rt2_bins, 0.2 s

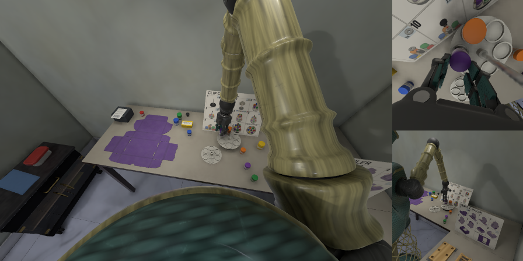R 665 -295 102, 0 0 -100, -94 -34 0, 41. Base. Camera 127 -15 780, 64 -13 -76, -19 -98 0

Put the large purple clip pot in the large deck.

0 129 126 124 128 128 128 171 128 128 128
